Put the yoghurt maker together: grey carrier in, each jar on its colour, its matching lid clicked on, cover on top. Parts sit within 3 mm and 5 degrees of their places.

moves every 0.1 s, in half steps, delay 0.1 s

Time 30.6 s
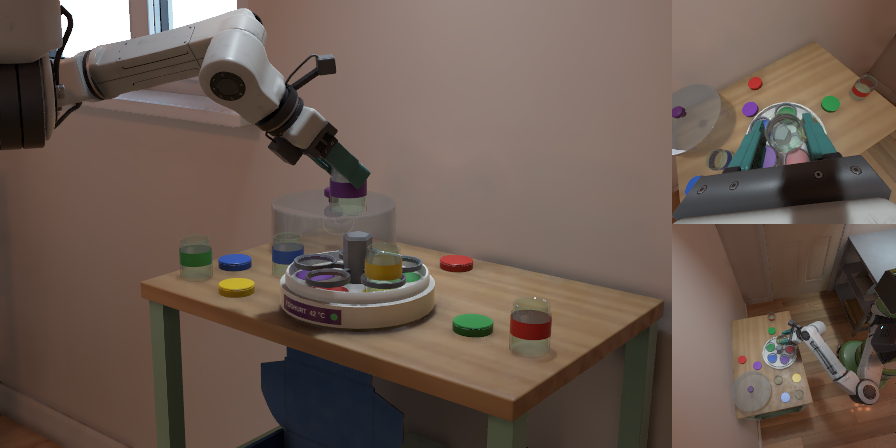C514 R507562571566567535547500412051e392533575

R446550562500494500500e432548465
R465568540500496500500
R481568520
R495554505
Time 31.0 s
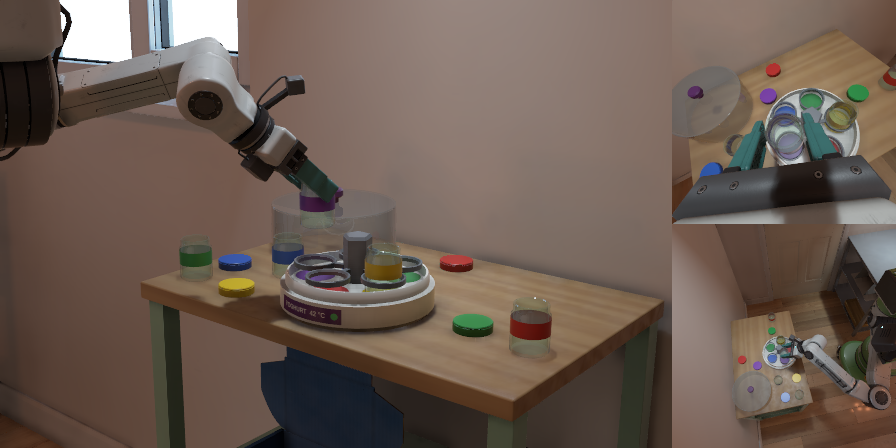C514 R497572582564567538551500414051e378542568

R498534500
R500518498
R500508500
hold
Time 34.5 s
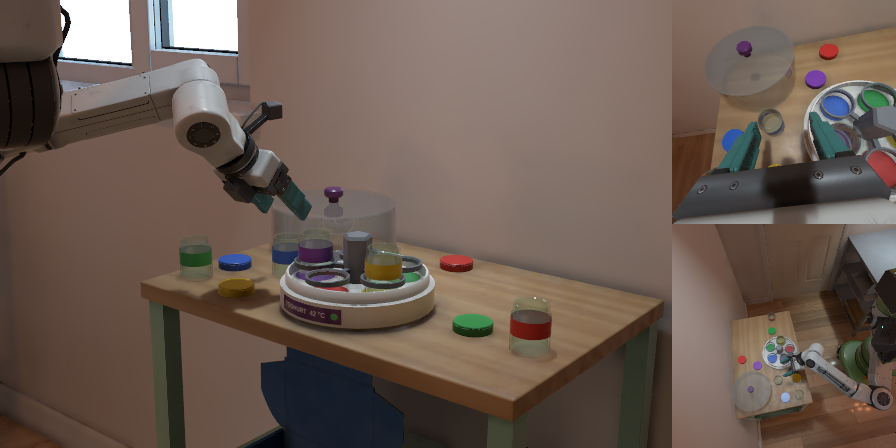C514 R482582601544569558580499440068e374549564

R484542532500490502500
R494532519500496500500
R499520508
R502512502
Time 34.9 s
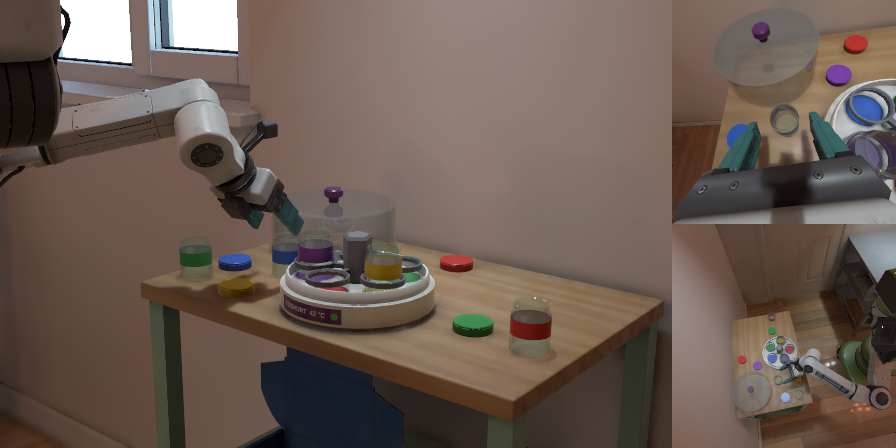C514 R479590607539569561584500446068e373553563

hold
hold
R500500500
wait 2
R505510509
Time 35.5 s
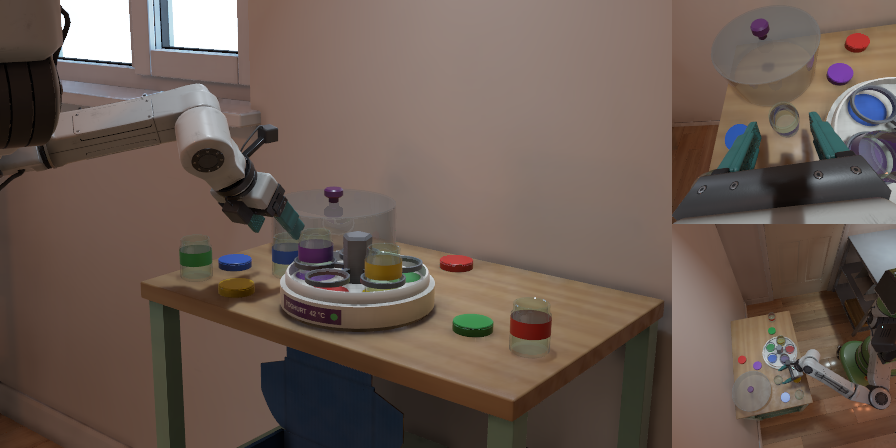C514 R479591607539569561584500446068e374554563

R510520519
R515530526
R517532528e520520502
R515526522
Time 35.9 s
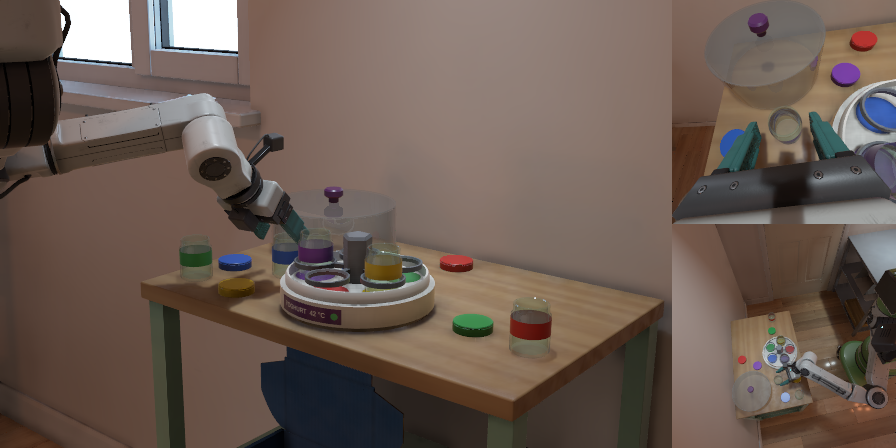C514 R481595610539569561584500446068e376555563

R508516515500500500472
R505508507
R503506504
hold
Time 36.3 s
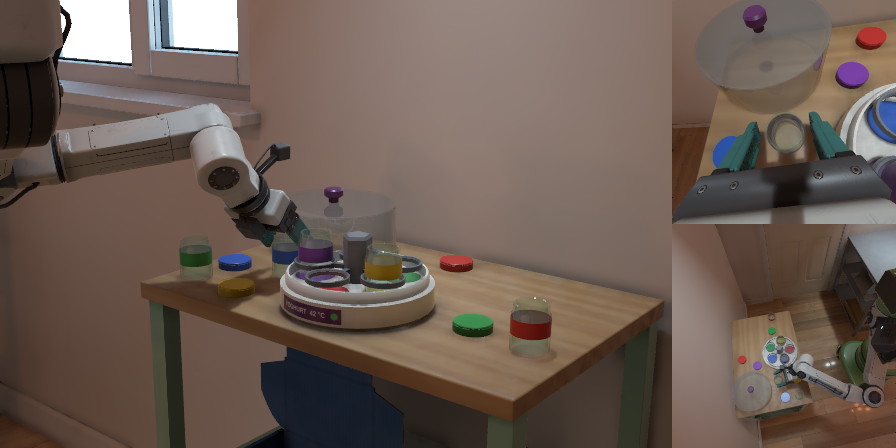C514 R484599614539569560584500446066e378558564

hold
hold
hold
hold
R500480500
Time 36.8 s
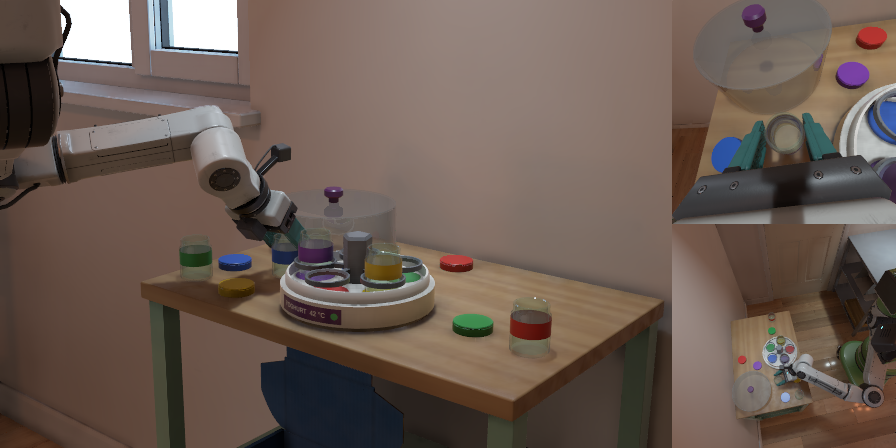C514 R484600614539569560584500446051e379558564

R502458498
R516432488
R533420476
R557426459500498500500
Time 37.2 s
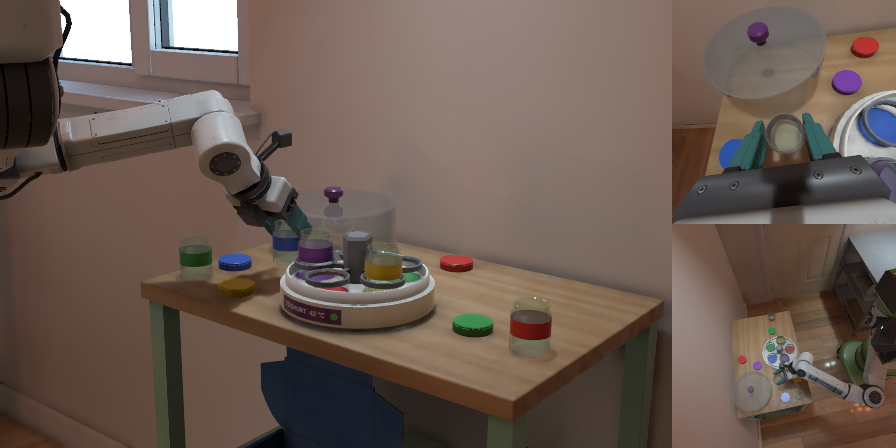C514 R484594614539569560584500446051e379554566

R577444447
R586456442
R584460442500498500500
R575474447
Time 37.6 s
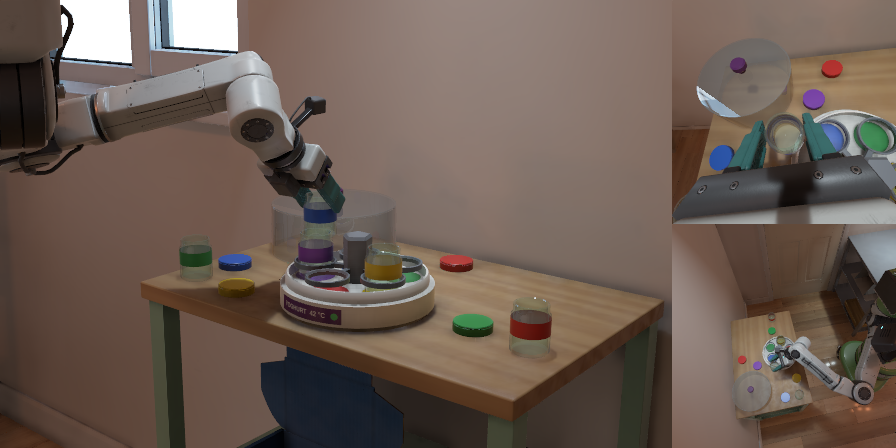C514 R499579603539569561584500446051e394547573

R564488457
R537506474
R513518490
R500518498
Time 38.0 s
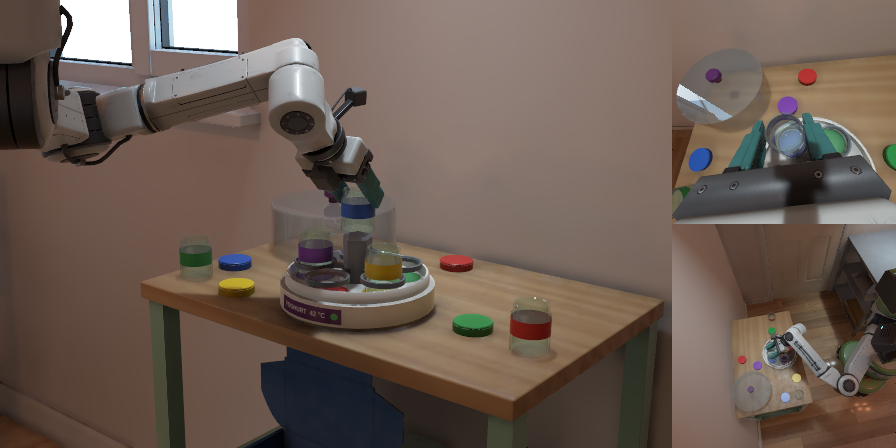C514 R512576594538569561585500447051e409545576

R500512500
hold
hold
hold
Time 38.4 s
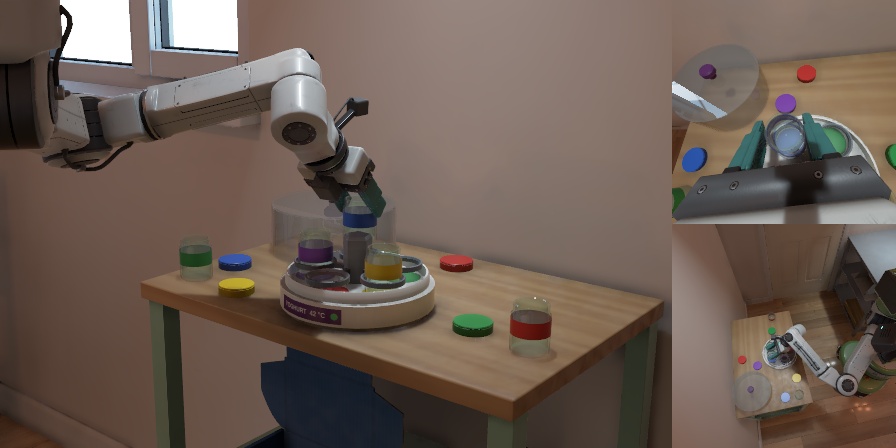C514 R513579594538569561585500447051e409547575

R498512500
R498528500
R500536500
R500536500
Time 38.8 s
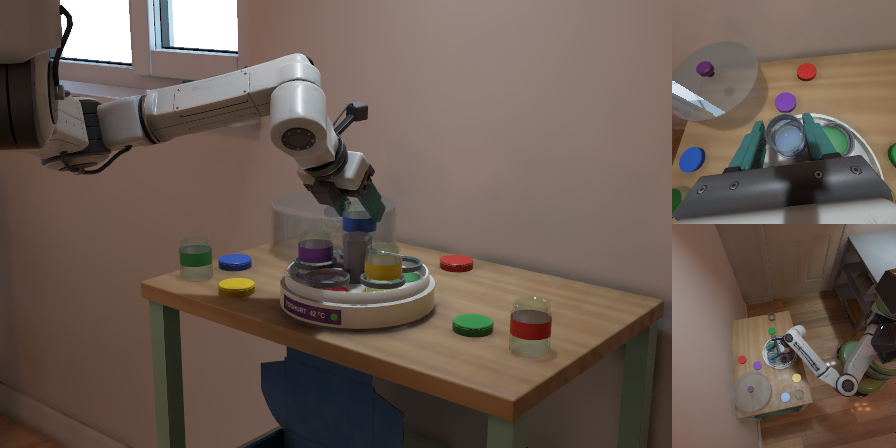C514 R512582594538569561585500447051e409548575

R500530500
R500522500
R498514500
R498508500
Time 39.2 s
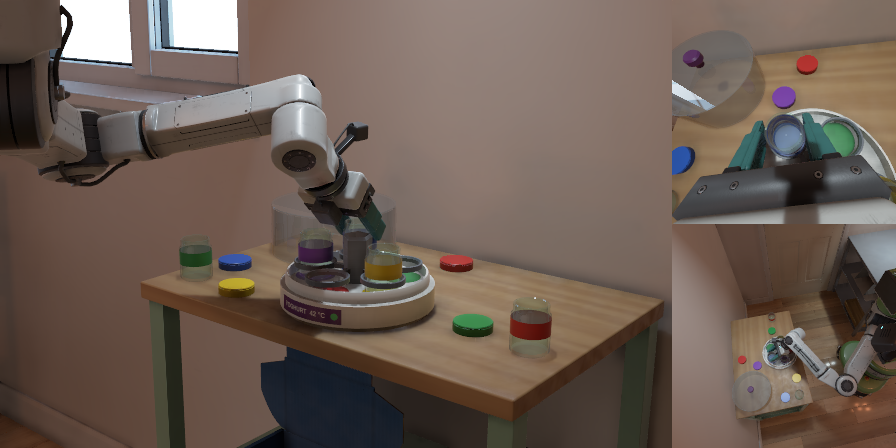C514 R513588594538569561585500447051e408552574

hold
hold
R500500500500500500510
R500500500500500500509
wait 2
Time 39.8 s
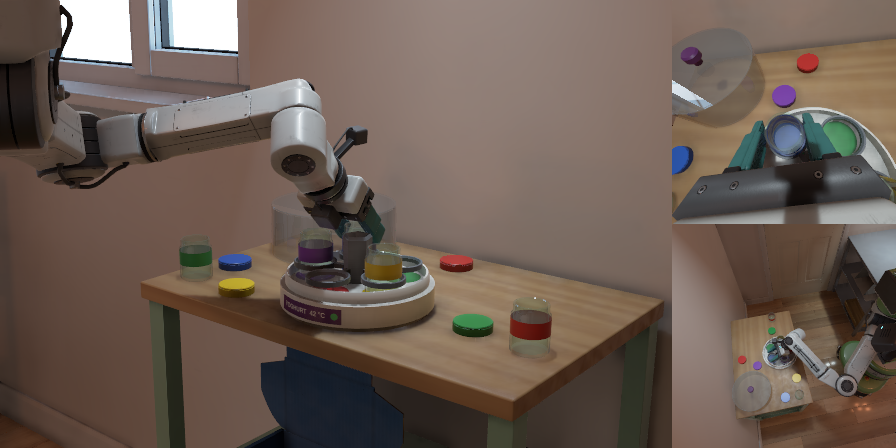C514 R512590594538569561585500447051e408552574

hold
hold
R500490498
R500472498
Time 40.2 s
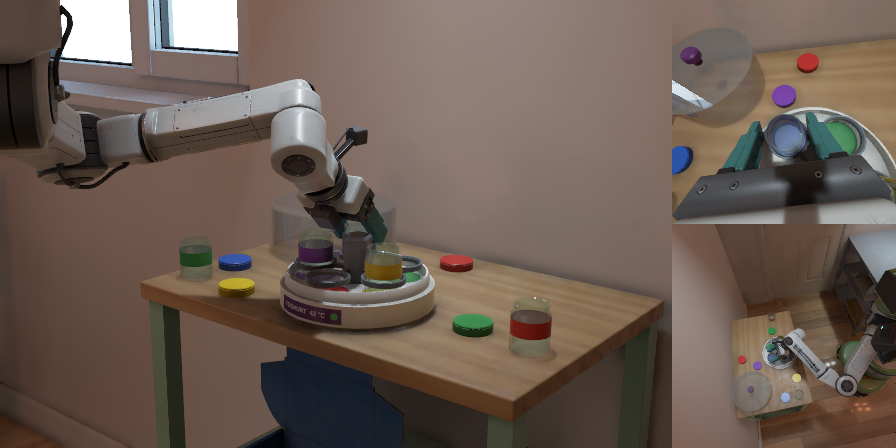C514 R512590594538569561585500447060e408552574

R492448501
R479428504500498500500
R451436504500496500500
R419468506500494500500e427494491
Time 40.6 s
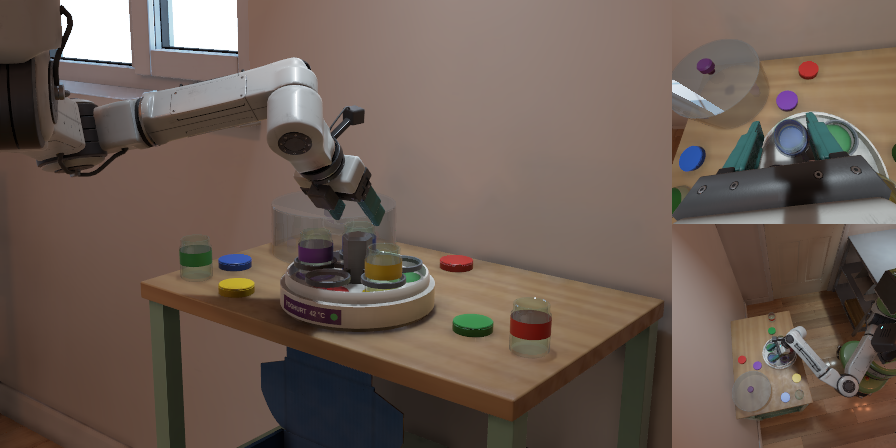C514 R510580595538569561585500447060e407547575

R396498509502490498508
R390512509502488498500
R390514509502488500500
R388514510502488500500
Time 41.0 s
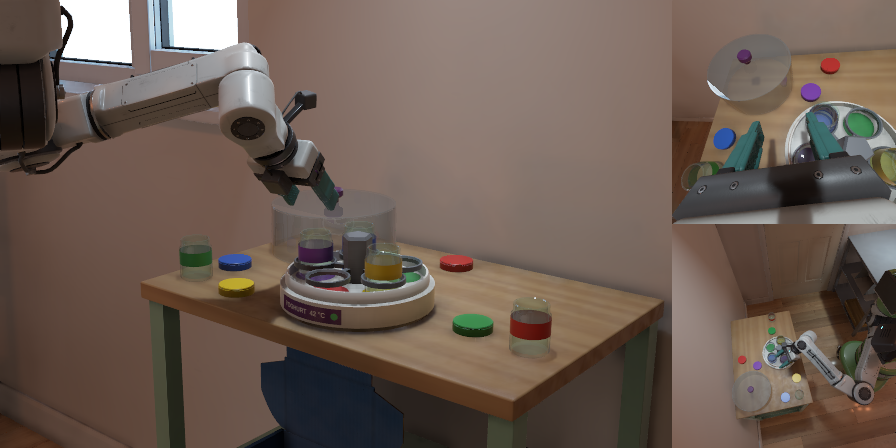C514 R491577596535568564588500453062e389548571

R388516510500488500500
R388514508500488500500
R390514509502488500500
R390514509502488500500
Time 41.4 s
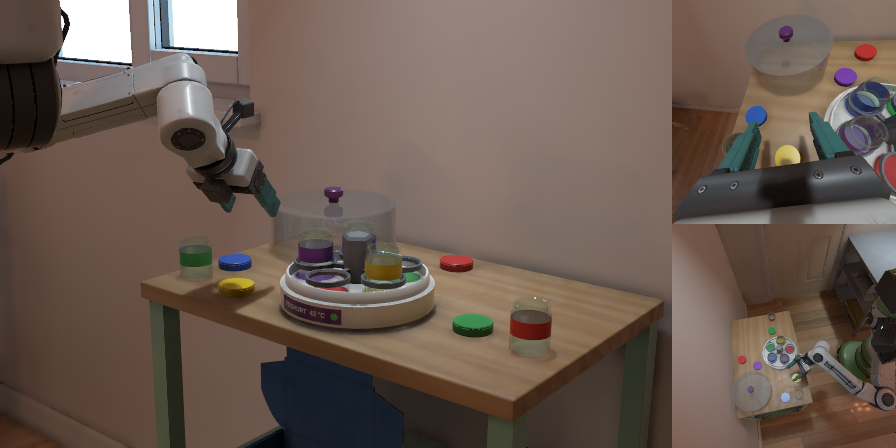C514 R467580598529568568592500461068e367549561

R402522512500490500500e420508426
R426534515500494500500e442516434
R456540517
R482534512
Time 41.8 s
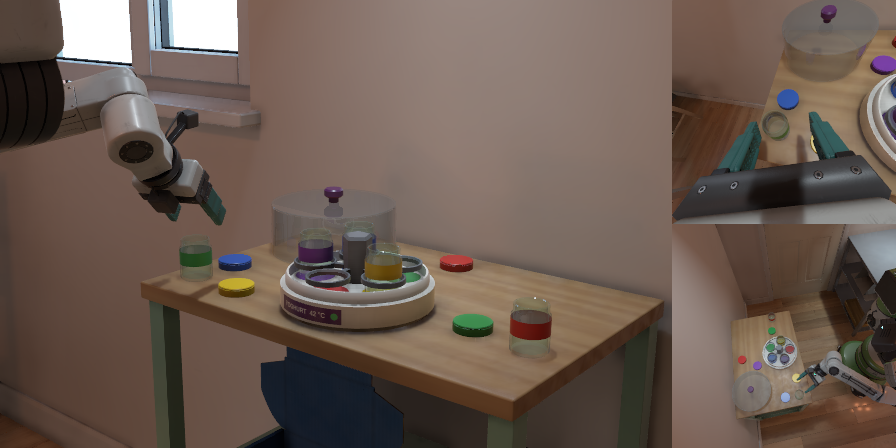C514 R447585601525567570594500467068e351551546

R495522507
R501512504
hold
R502502502
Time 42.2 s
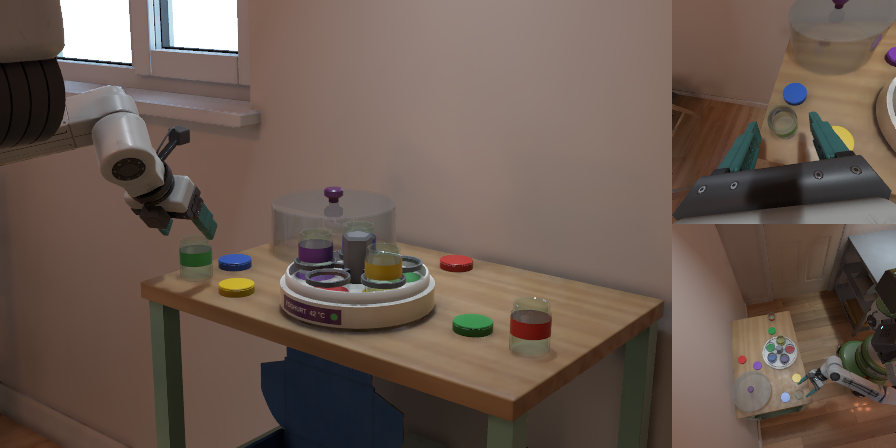C514 R445591603525567570594500467068e349553543

hold
hold
hold
R501508508
R502520520500498500500
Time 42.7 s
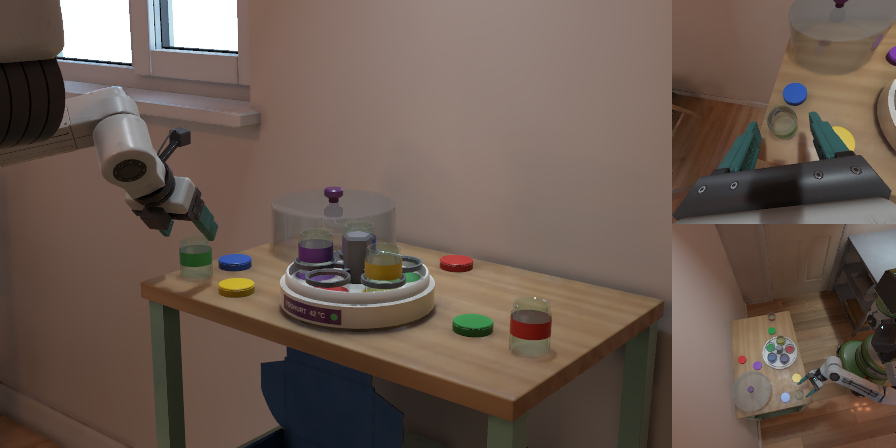C514 R445591603524567570594500467068e349553543

R505530529
R506532531
R503526525
R502518516500498500472
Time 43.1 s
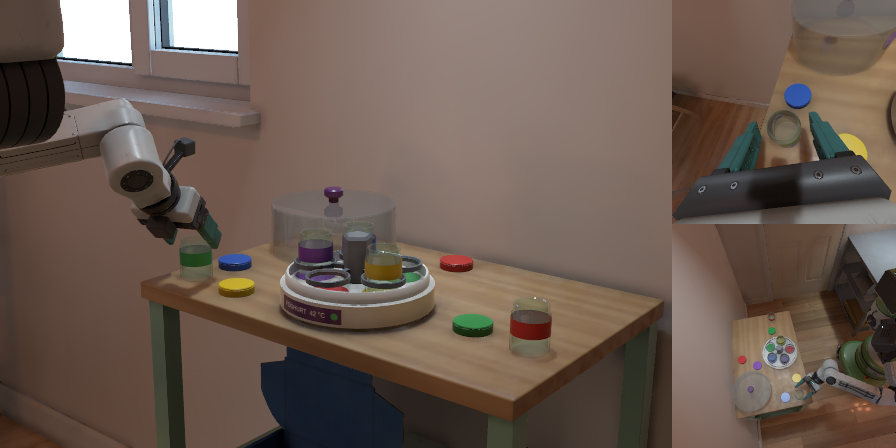C514 R446597608524567570595500468068e351556544

R501510510
R501504506
R500500502
hold
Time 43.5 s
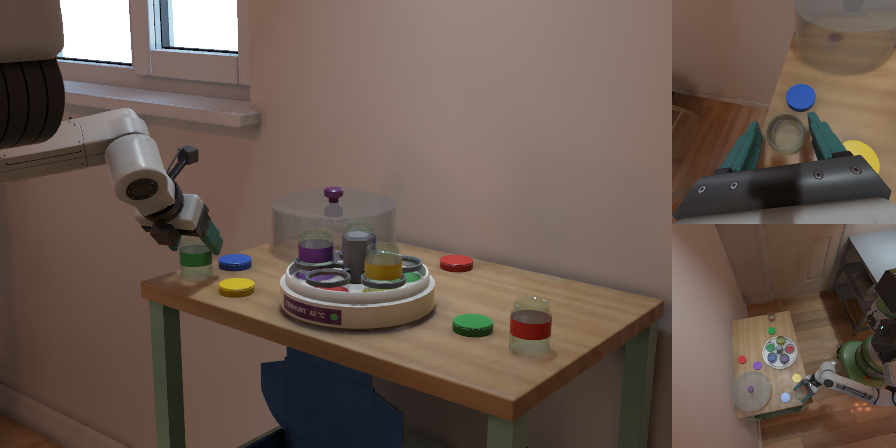C514 R446599611523567571595500469060e353557545

hold
hold
hold
R500480500
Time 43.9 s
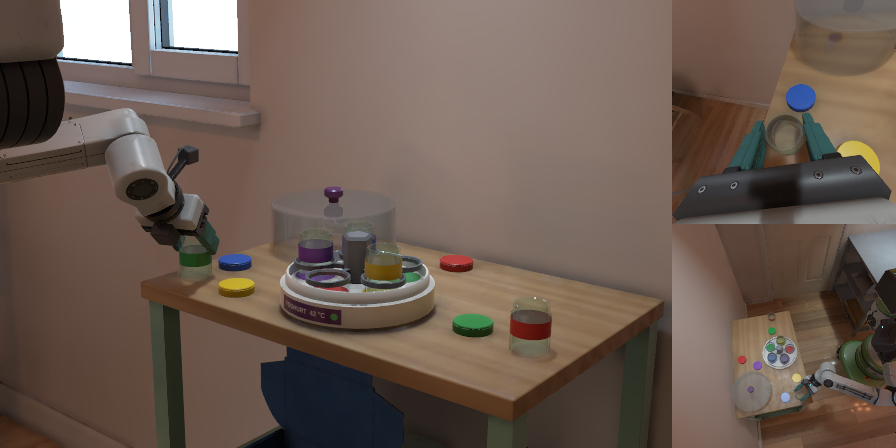C514 R446599611523567571595500469051e353557545

R502458498
R515430494e505470523
R532414488500502500500e518462536
R559420479500508500500e534464549
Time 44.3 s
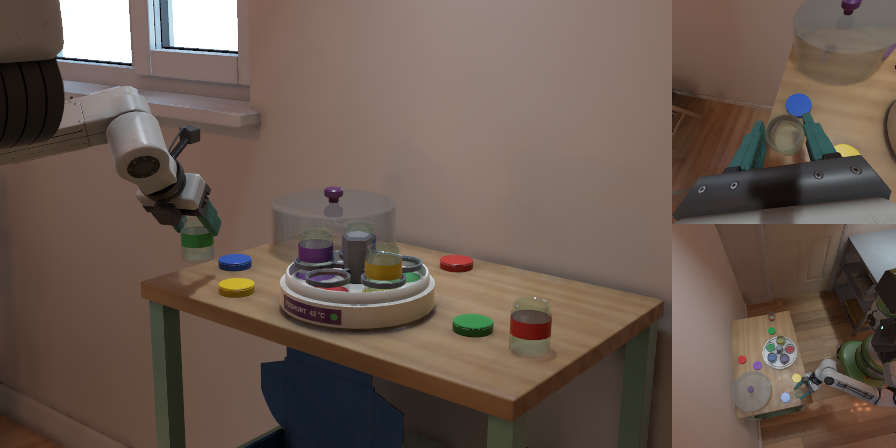C514 R448589610523567570595500469050e353553547

R584436470500514500500
R601452464502518500500
R605460463502522500500
R607464463500524500500
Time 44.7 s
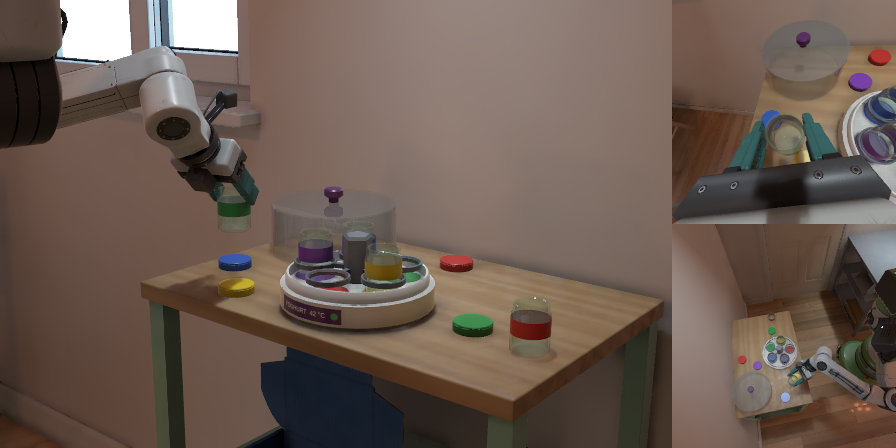C514 R466576604531567568591500459050e363546559

R608466461500524498500
R608466461500524498500
R606464461500526500500
R606464461500526500500
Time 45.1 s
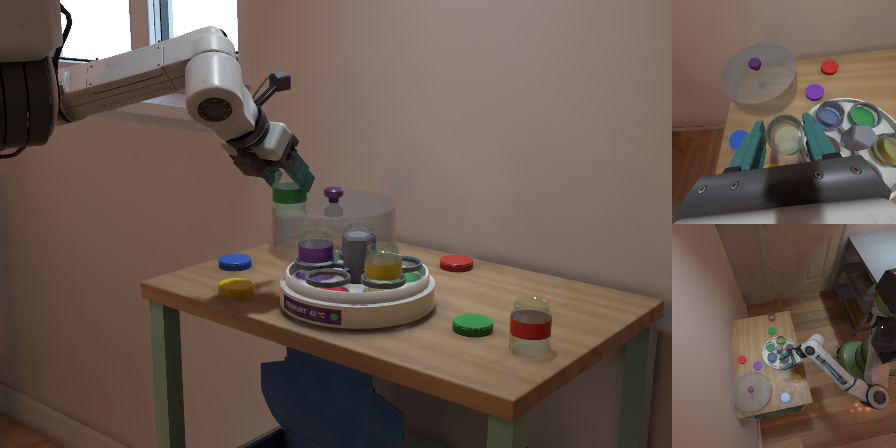C514 R489569596542567561582500443050e380541569

R606466459500524500500
R608468459500522498500
R606474461500522498500
R601502462500520500500
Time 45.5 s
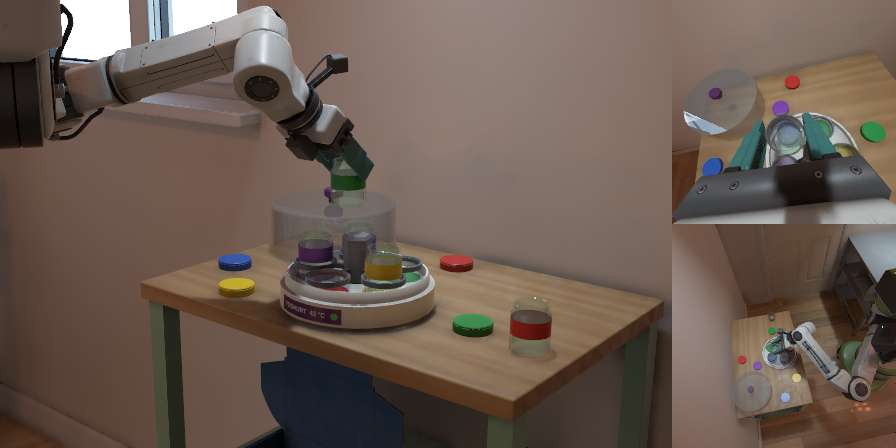C514 R508563588551567554573500432050e399536576

R589534467500514500500
R561562477500508498500
R532572488
R511560495
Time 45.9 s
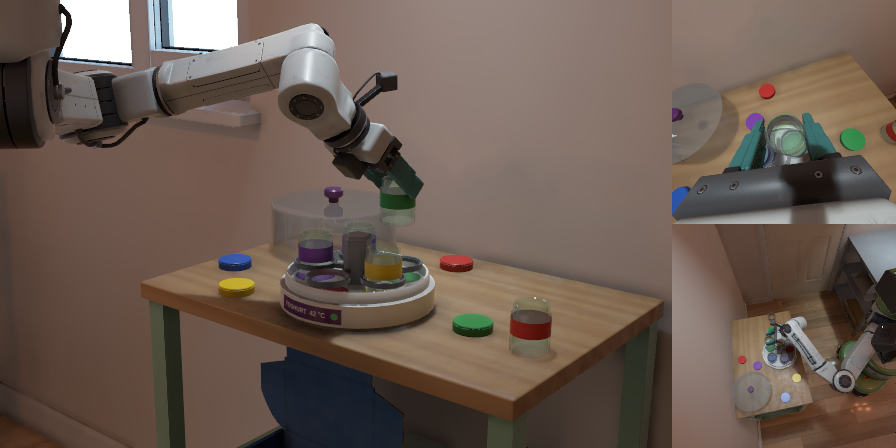C514 R527571581557567548565500424050e415539577

R502538498
R498520500
R498510500
hold
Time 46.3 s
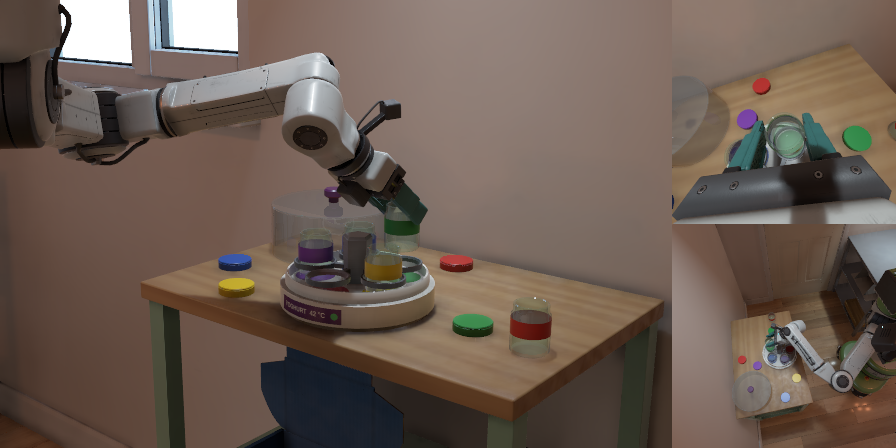C514 R528578581557567548565499424050e415544576

hold
hold
R500514500
R500528500
R500536500
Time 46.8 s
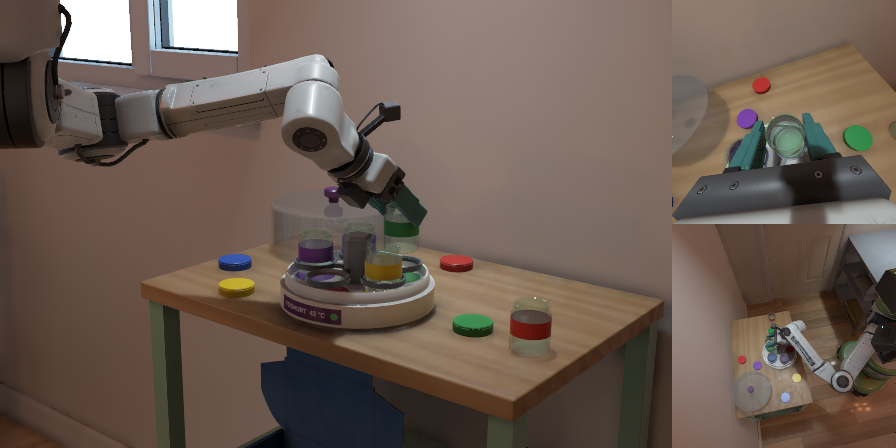C514 R528579581557567548565499424050e415545576

R500536500
R500530500e497524494
R500524500e499520494
R500514500e502510496
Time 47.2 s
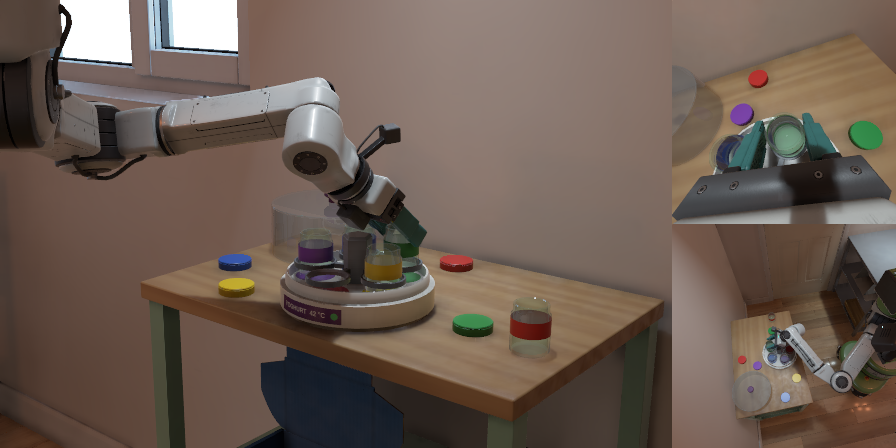C514 R528587581557567548565499424050e414550575

Re500504498
R498502498
hold
R500500500
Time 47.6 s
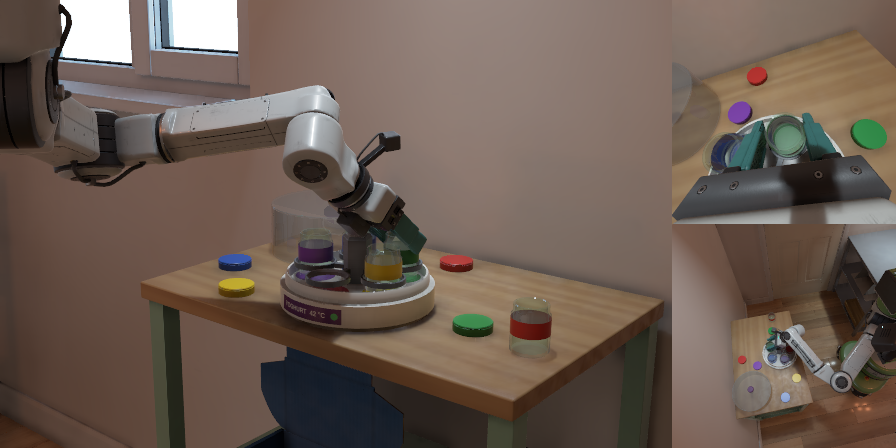C514 R528589581557567548565500424050e414552574

R500500500500500502500
hold
hold
R500500500500500500510
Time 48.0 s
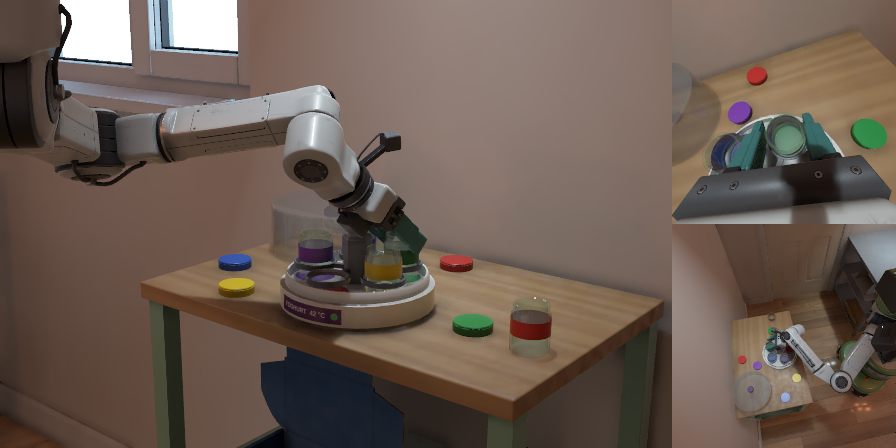C514 R528589581557567548565500424050e414551574

R500500500500500500509
hold
hold
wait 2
R500490498
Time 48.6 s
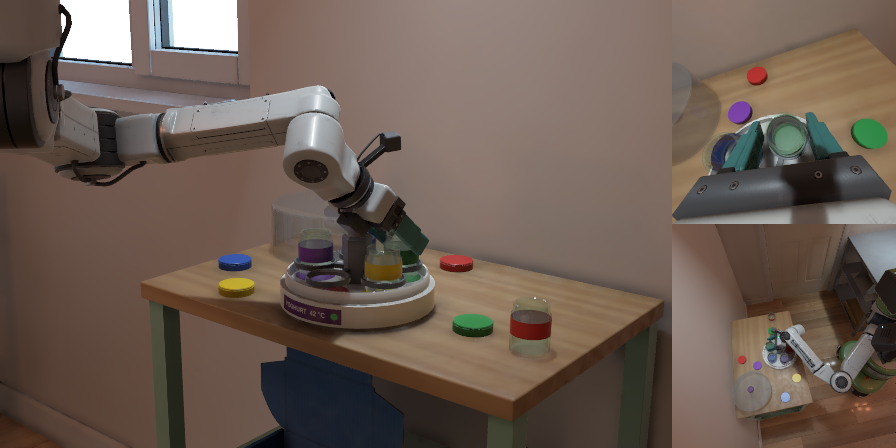C514 R528589581557567548565500424059e414551574

R500472498
R503448492
R511426479500502500500
R526436453500508500508
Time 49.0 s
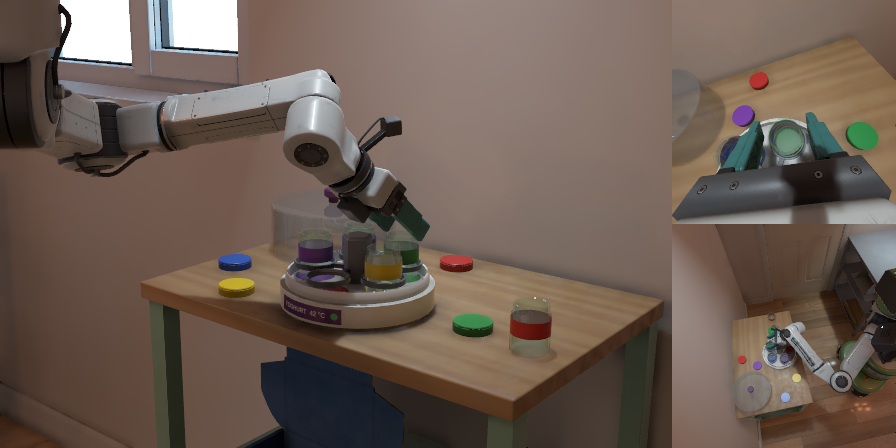C514 R529582580557567548565500424059e415548575

R542472425500516500500
R554504404500522500500
R557516398500524500500
R557518398500526500500
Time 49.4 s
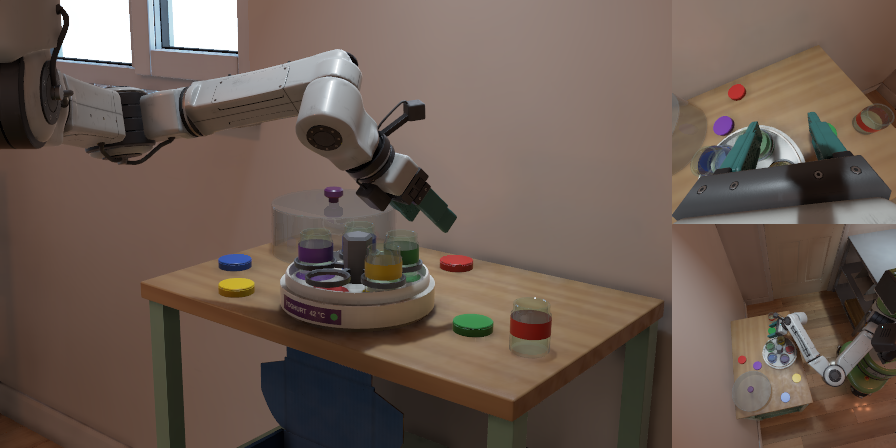C514 R538577564562567541555500416068e425544576

R557518398500528500500
R555518398500526500500
R555518398500524500500
R551524412500520500500
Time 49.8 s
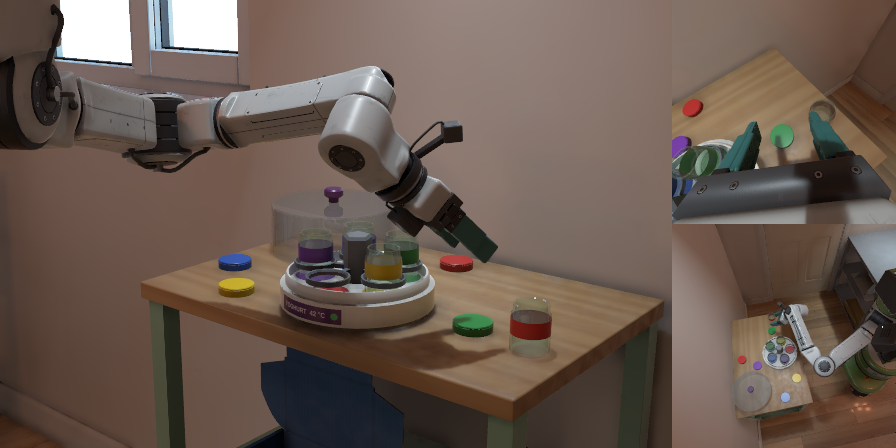C514 R550581542569567528538500408067e439546573

R546536435500514500500
R535540462
R520534484
R508522499500502498500
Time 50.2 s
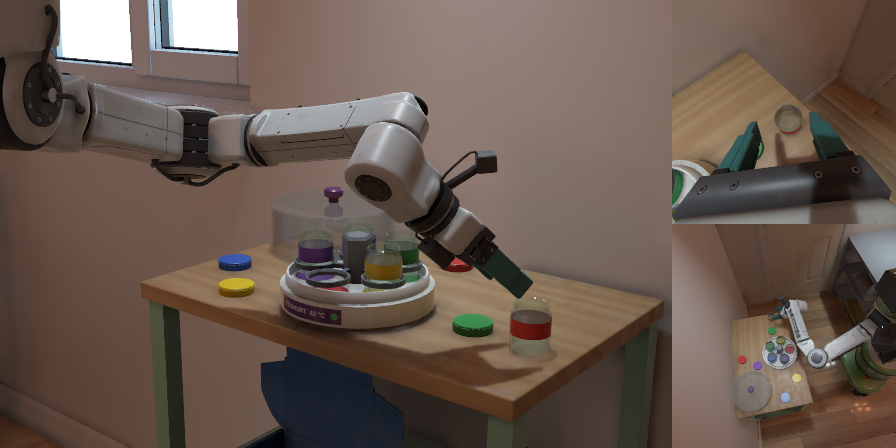C514 R559588530570567523530500405067e451550568

R503512504
R502506502
hold
hold
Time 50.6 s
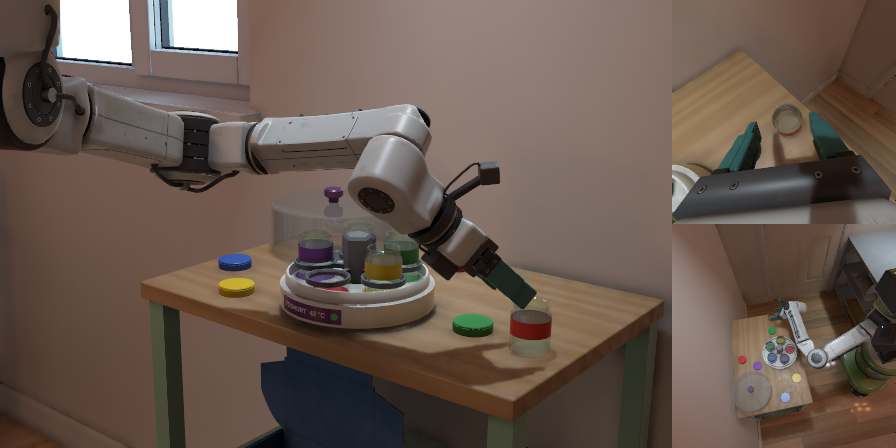C514 R560591531571567522530500404067e451551567

hold
R510510503
R520520504
R530530506
R532532506
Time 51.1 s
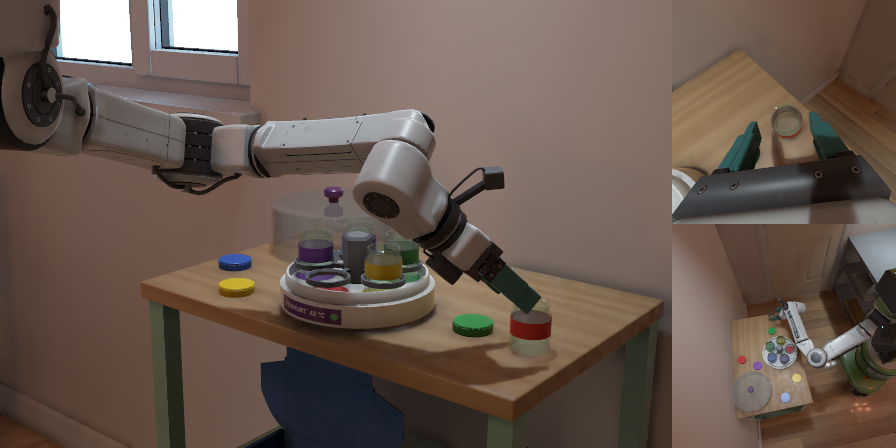C514 R562593531571567522530500404067e452552566

R526526503
R518516502500500500472
R510508501
R506506501
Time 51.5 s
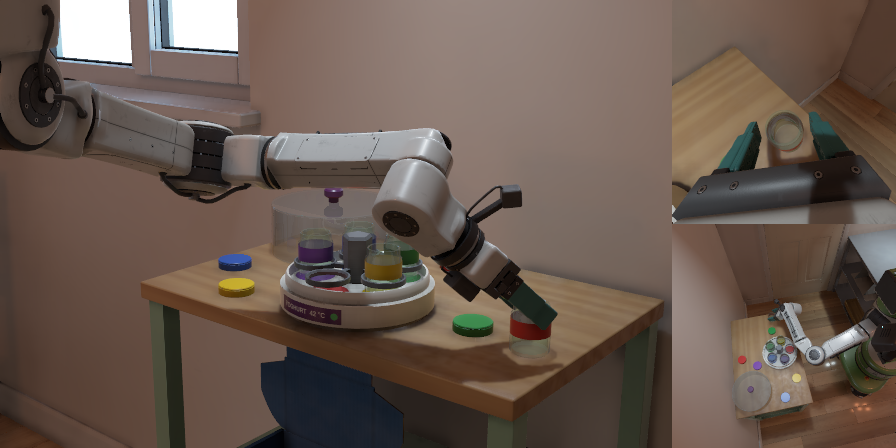C514 R567599532571567522530500405067e455554564

hold
hold
hold
hold
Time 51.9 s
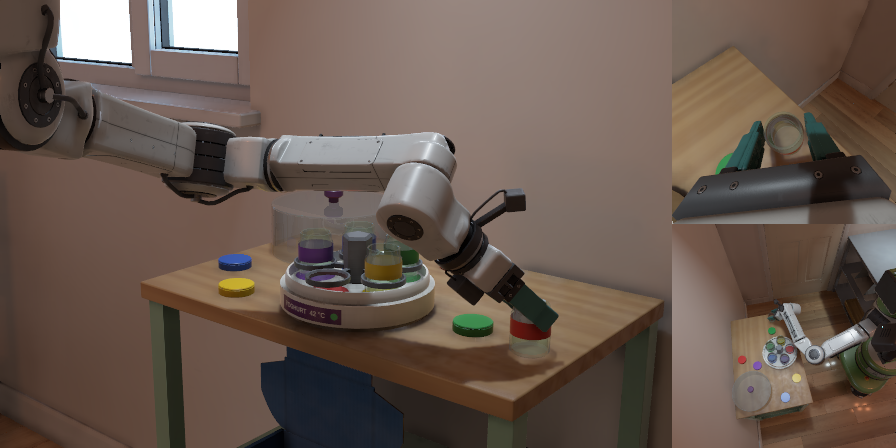C514 R568600532571567522530500404051e456555564

hold
hold
R500480500
R498456500
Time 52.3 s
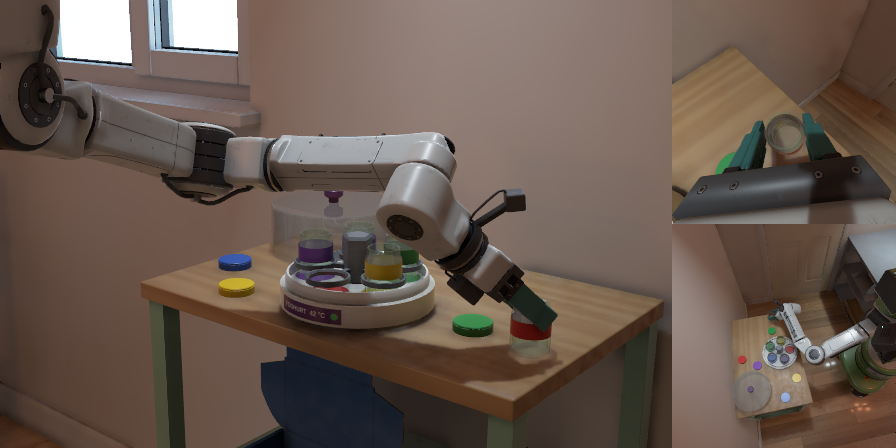C514 R568599532571567522530500404051e456555564

R494426501e501468512
R485408506
R466402516498498500500
R444412525500496500500
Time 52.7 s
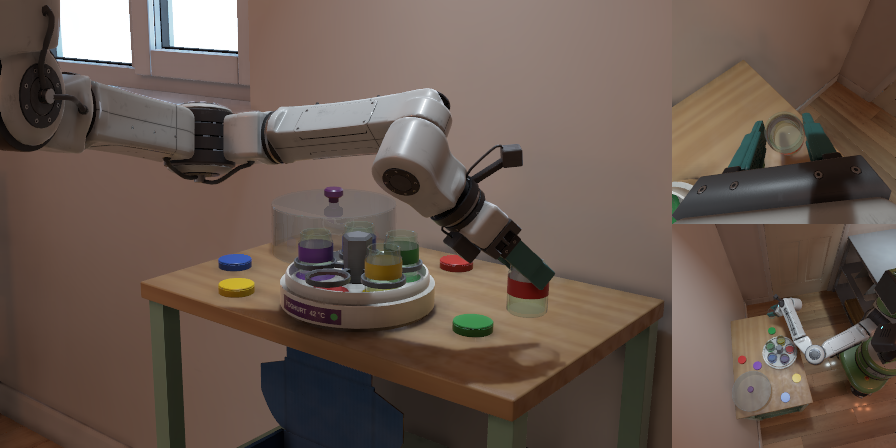C514 R566586533571567522530500405051e455548566

R423436537500492500500
R408460543500488500500
R399476548500486500500
R397486550500486500500
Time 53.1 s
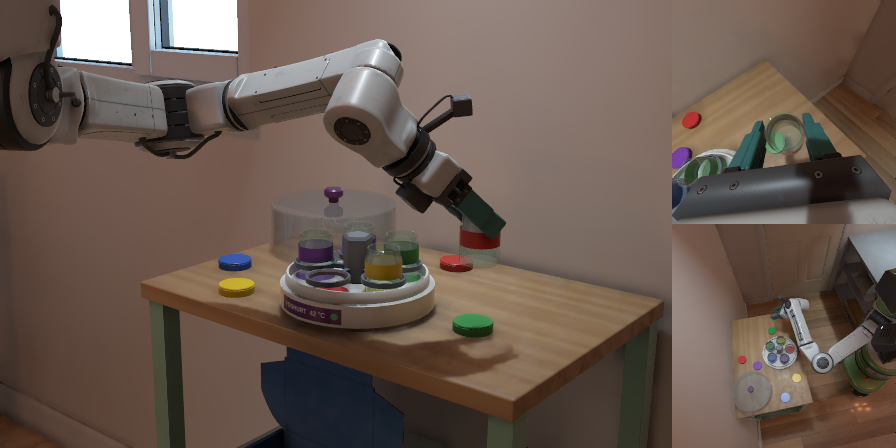C514 R551572540570567526535500406051e443541573

R395490552500486500500
R395490552500484502500
R395490550500484502500
R395492550500486500500
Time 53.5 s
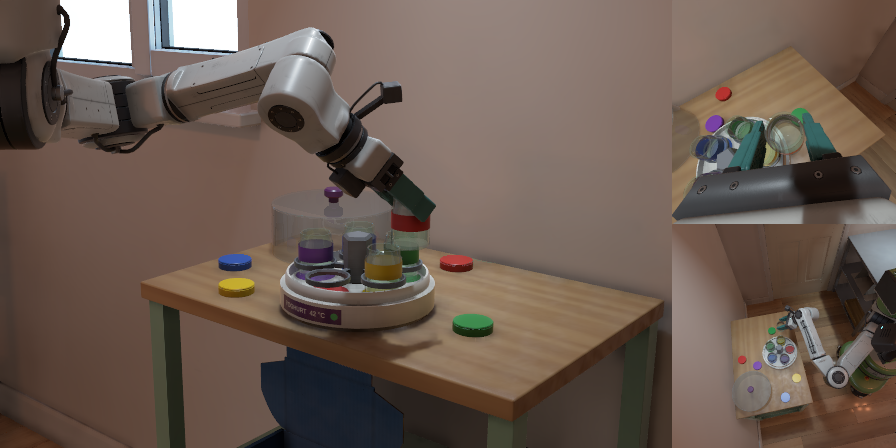C514 R527569552566567534546500411051e422540577

R395496550500488500500
R402504546500488500500
R425528535e406526474
R453552522500496500500
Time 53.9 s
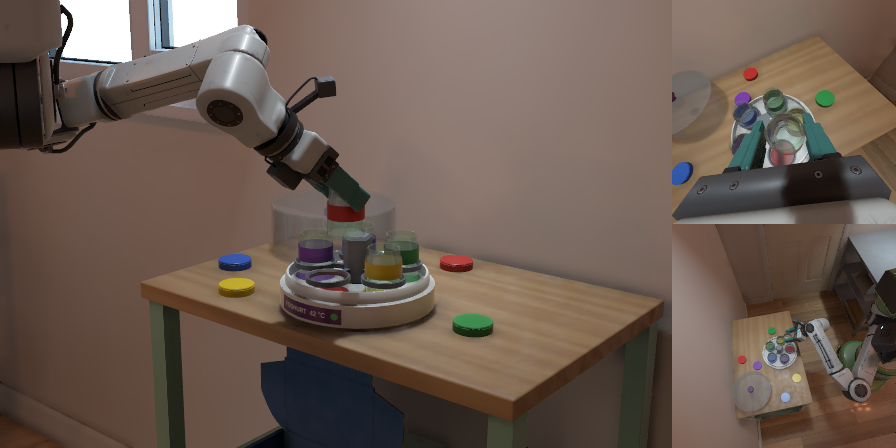C514 R506569562563566540553500415051e397540575

R476550511
R492534503
R500518500
R500510500
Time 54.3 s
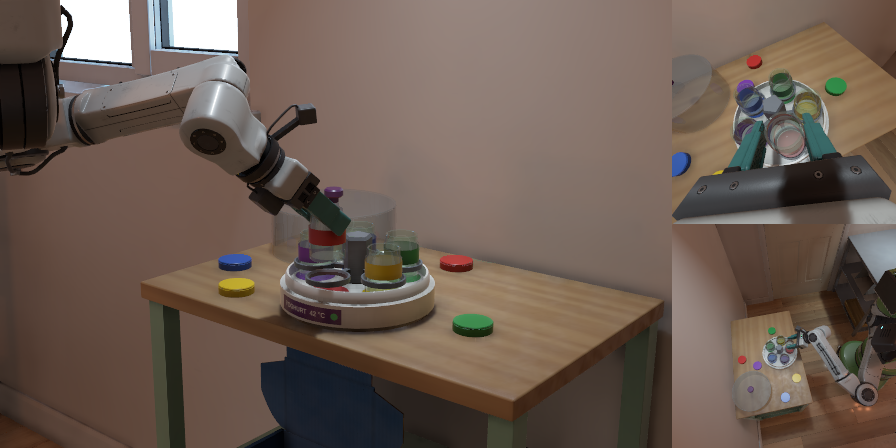C514 R501578564563567540554500416051e388547571

hold
hold
hold
R500514500
R502530500
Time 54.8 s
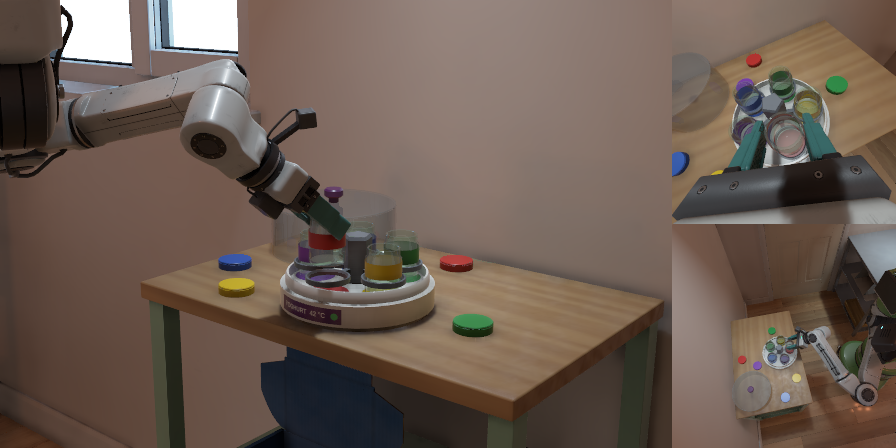C514 R501579564563567540554500416051e387548571

R502536500
R500534500
R498530500
R500524500
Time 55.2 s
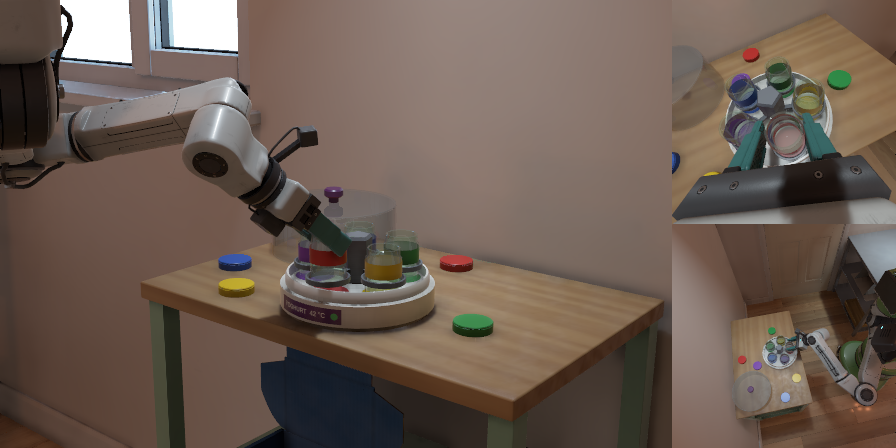C514 R502586564563567540554500416051e387552569

R500514500
R498508500
hold
hold
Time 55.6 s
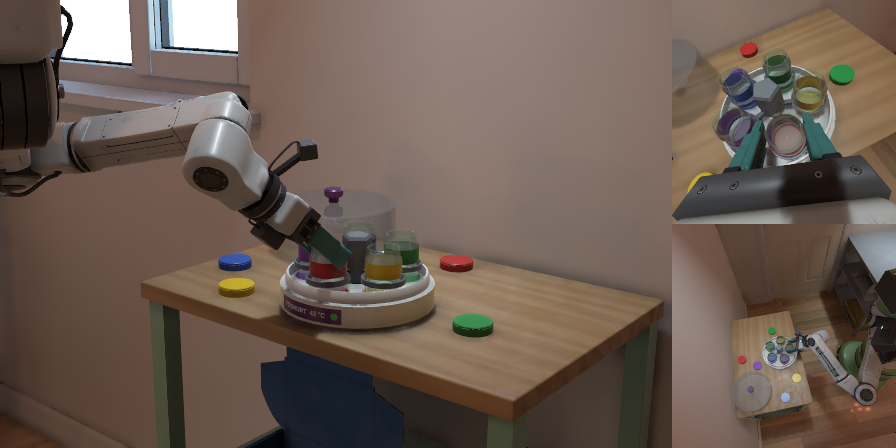C514 R501590564563567540554500416051e386554568

R500500500500500502510
R500500500500500502509
hold
hold
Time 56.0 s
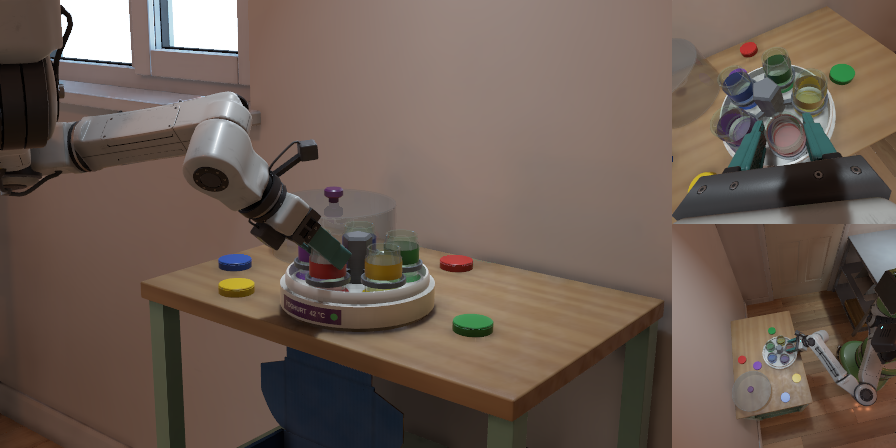C514 R501590564563567540554500416051e386554568

hold
hold
R500496498
R500484498
